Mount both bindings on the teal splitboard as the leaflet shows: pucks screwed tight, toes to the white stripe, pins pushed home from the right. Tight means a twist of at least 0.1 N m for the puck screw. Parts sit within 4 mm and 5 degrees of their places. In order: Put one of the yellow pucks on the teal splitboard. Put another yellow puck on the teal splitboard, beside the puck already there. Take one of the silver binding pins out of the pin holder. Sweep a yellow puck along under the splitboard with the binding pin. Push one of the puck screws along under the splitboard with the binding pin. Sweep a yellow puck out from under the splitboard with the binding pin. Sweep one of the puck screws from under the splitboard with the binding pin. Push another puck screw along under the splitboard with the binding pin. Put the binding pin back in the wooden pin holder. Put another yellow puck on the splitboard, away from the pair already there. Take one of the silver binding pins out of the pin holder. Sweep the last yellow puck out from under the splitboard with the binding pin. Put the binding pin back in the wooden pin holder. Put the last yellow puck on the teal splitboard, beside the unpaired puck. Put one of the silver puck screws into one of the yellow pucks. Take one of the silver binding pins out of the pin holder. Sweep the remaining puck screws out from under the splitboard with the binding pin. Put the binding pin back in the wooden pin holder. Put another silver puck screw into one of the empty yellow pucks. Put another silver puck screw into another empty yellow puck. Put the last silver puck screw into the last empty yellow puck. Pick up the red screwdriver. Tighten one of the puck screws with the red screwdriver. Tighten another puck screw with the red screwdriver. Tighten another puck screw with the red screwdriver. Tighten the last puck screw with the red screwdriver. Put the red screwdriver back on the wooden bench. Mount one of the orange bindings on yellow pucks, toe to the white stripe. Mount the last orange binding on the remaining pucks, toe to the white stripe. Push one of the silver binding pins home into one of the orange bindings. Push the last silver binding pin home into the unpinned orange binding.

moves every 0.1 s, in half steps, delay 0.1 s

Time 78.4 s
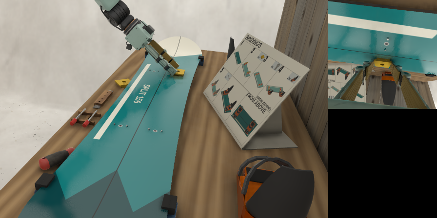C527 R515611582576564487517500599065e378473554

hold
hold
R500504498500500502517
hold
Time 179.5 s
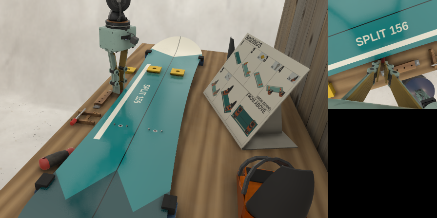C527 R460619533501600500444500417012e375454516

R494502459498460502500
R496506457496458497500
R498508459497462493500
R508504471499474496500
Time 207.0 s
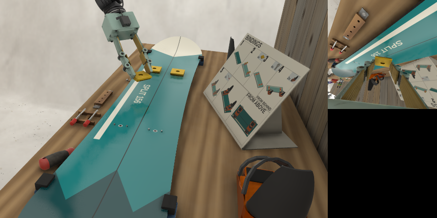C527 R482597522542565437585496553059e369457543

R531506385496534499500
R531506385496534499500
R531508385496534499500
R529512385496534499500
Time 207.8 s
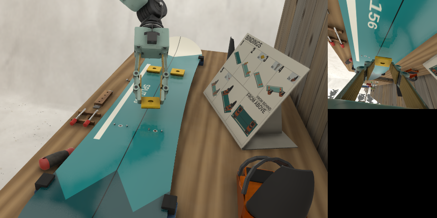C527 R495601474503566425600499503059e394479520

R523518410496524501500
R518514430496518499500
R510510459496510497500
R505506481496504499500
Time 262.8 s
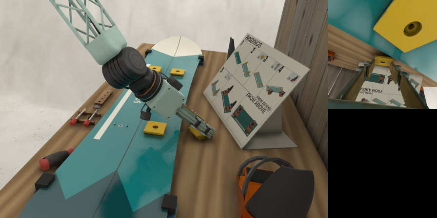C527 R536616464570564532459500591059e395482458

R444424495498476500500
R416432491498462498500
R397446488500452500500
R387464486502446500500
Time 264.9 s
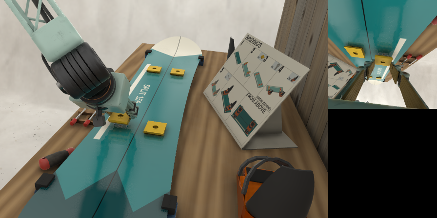C527 R472607458513564575401500517059e381474433

R498518498
R500512498
R500510500
R500508502
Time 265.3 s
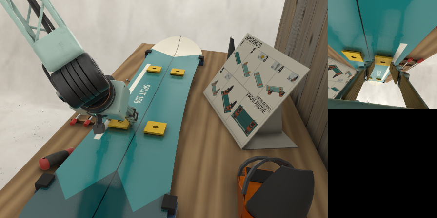C527 R472611458513564576401500517059e382477432

hold
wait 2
R500500502500500500517
hold
hold
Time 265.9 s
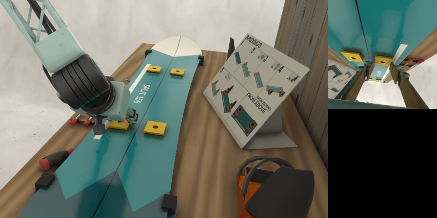C527 R472611458513564575401500517059e383477432

hold
hold
hold
R498496498
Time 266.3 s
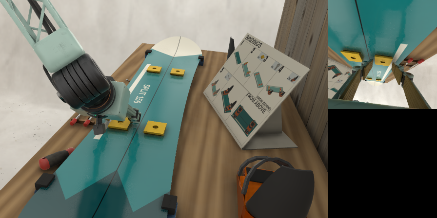C527 R472611458513564575401500517076e383477432

R499472494
R497448491500498500470
R494442513494492497500
R492454547486484496500
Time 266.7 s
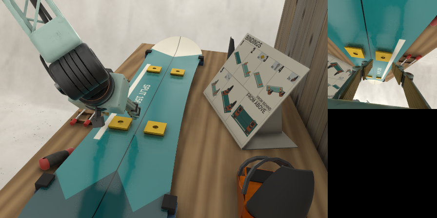C527 R471604457513565575401501516076e381474432

R492478588481476493500
R491500610475470490500
R489512620473468490500
R487510621473468490500
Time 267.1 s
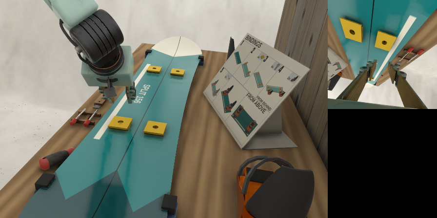C527 R470601476504574567400508497046e379465447

R489508620473470490500
R489510620473470490500
R489510620473468490500
R489510620473468490500
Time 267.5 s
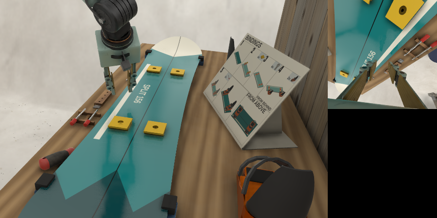C527 R467603501497586551405513473046e379457470

R489510620474470488500
R489508618476470488500
R489510618476470488500
R489512620474470488500
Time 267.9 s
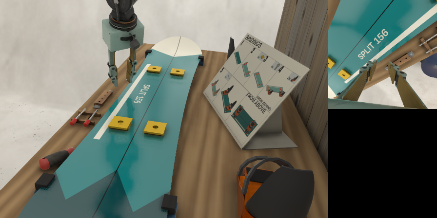C527 R465606527495594533415513449046e377453493

R489510620474470488500
R489508620476470488500
R489510618476470488500
R490510614476470488500
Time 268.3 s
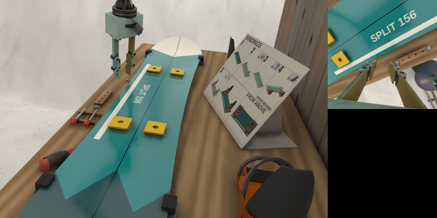C527 R462608552497599513430508429046e374452516

R493508596479476491500
R494506574485482494500
R497504546493488495500
R496502524496494497500
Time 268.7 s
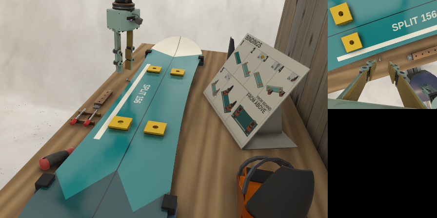C527 R461609571502600498443500418046e371455535

R499500506500498498500
hold
R500500498
hold
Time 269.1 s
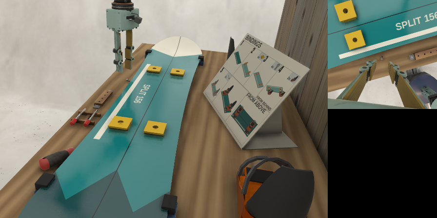C527 R461610573503600498444500417046e370456538

hold
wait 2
R502522500500498500472
R504542503
R504550503500498500500
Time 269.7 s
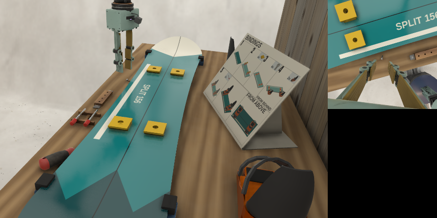C527 R461611573503600498445500417046e371456538

R502540502500498500500
R502530502
R500522500
R500514500
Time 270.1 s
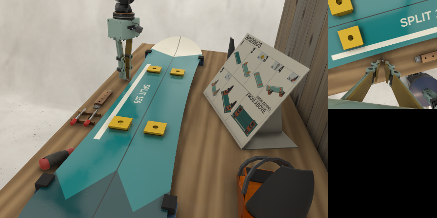C527 R462620573503600498446500416018e375461540

R500510500
R500506500
hold
R500502500500500500482
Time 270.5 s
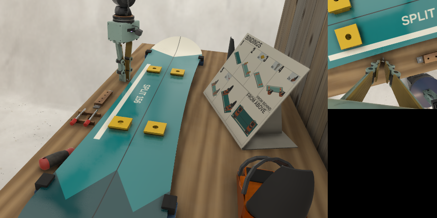C527 R461622573503600498446500416018e375462540

hold
hold
hold
hold
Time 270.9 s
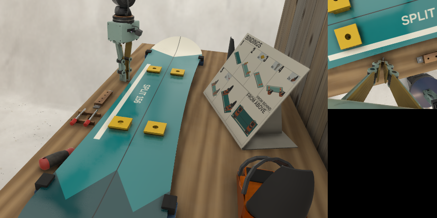C527 R461622573503600498446500416010e375462540

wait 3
R502474500
R503448494504502501500
R510436465514512500500
R517448434526524500500
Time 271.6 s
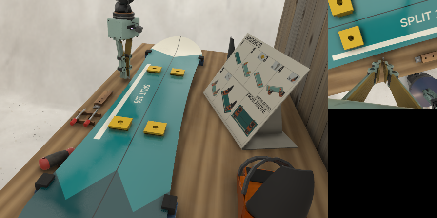C527 R462617573503600499445501416009e374459539

R525458407536534500500
R531462396543538499500
R532468390543540499500
R532470390543540499500
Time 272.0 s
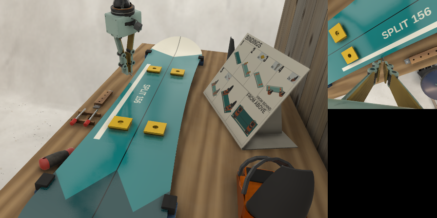C527 R467606553507597524426521436009e371449512

R532476390543540499500
R532478388543540499500
R532480388542542501500
R534484388542542501500
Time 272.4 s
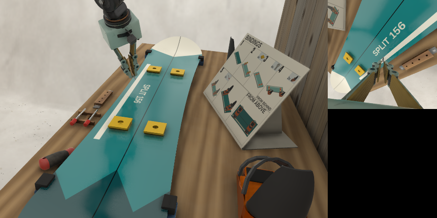C527 R474601530519586548412536470009e372448487

R532488388542540501500
R532492388543540499500
R532496388543542499500
R534500388542542501500
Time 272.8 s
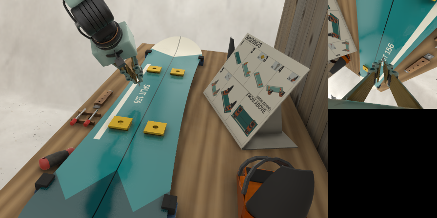C527 R480598509533571563408539504009e374452470

R532502388542542501500
R532508388542542501500
R532512390544542501500
R534516390544542501500
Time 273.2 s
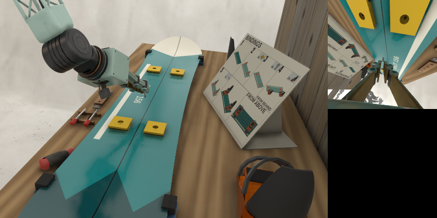C527 R487599484552551568415531542009e377460450

R531518394542542501500
R528518399540540502500
R525518417534534501500
R520518436526526502500
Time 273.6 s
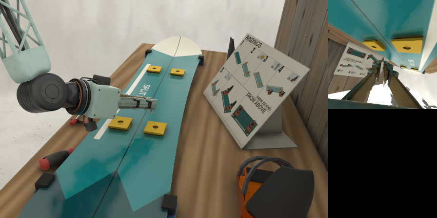C527 R493602461571532563431511572009e380473434

R512512463516518501500
R504506485508510501500
R502504498
hold
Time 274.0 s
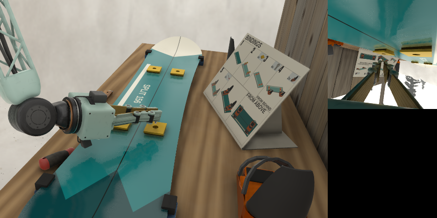C527 R496604451579524557442500581009e382479428

R500502502500500500500
R500500502
hold
hold
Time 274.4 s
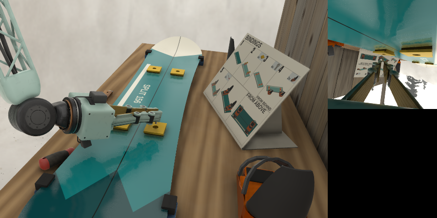C527 R497604451579524556442500582009e382479428

hold
R498512502
R498524502
R500524500
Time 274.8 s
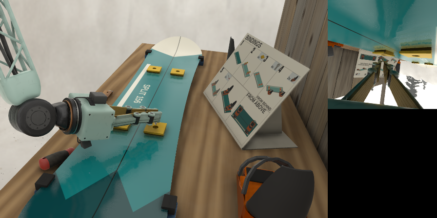C527 R496606451579524556442500582009e382479428

R500518500
R500514500
R500512500
R500506500
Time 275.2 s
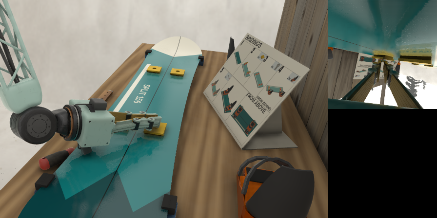C527 R496610451579524556442500581009e384483427

hold
hold
hold
R500500500500500500512
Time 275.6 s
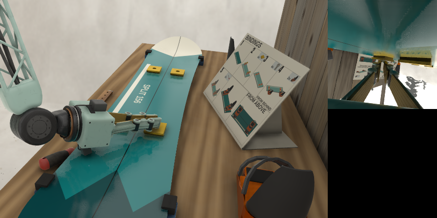C527 R496610451579524556442500582009e384483427

hold
hold
hold
R498496500
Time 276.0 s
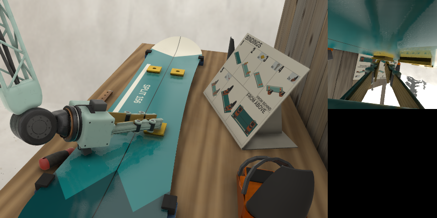C527 R496610451579524556442500582022e384483427

R491474494
R483450491496498499506
R473448492479488493500
R468464499461476488500
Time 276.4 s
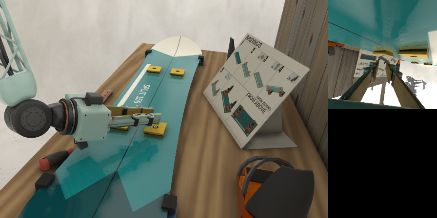C527 R494603450579525556441503581028e381479427

R467484503452468484500
R468496507448464482500
R470504507448464482500
R468502507448464484500
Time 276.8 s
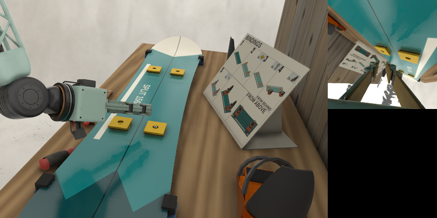C527 R487600451569536562428537559028e375470428

R468502507448464484500
R471500505448464484500
R472502508448462484500
R472500508448460484500
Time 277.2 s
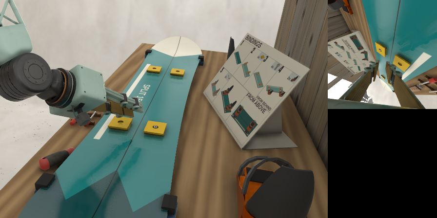C527 R480601452559551562425563520028e370463432

R472502508450460484500
R472502508452458484500
R470502507454456485500
R471502505454456485500
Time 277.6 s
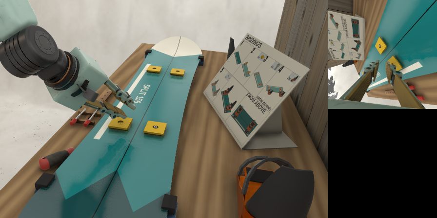C527 R474601454549566558435572473028e366455438

R470502507456454485500
R472502508458452485500
R473502506462450486500
R470502507464448486500
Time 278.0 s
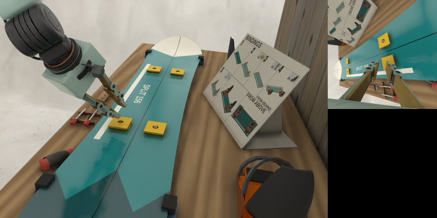C527 R468601455540577550461564433028e363449444

R470502507466446486500
R470500507465444488500
R471502505467444489500
R470502509471444489500
